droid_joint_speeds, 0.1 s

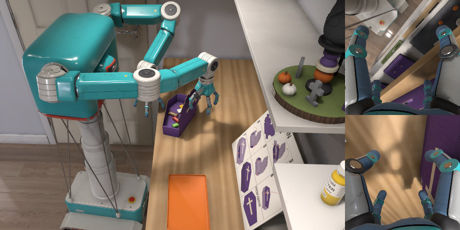R joints 91 9 -77 45 92 -86 -63, 547 4 141, 0 0 -100, -42 91 0, 96, tips 0 -55 123, 54 0 123, 0 55 123, -55 0 123. L joints 92 32 -110 125 70 -57 28, 279 100 22, 1 0 -100, -3 100 0, 126, tips 0 72 123, 72 0 123, 0 -73 123, -73 0 123. Torso joints 492. Base. Camera 558 -1050 998, -10 74 -66, 99 14 1

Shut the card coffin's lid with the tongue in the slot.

[0.00, -0.01, 0.00, -0.02, 0.00, 0.00, 0.00, 0.24, 0.000, 0.000, 0.000, 0.000, 0.000, 0.000, 0.000, 0.000, 0.000, 0.000, 0.000, 0.000, 0.00, 0.01, 0.00, 0.00, -0.01, 0.00, 0.00, 0.00, 0.000, 0.000, 0.000, 0.000, 0.000, 0.000, 0.000, 0.000, 0.000, 0.000, 0.000, 0.000, 0.000, 0.000, 0.000, 0.00]
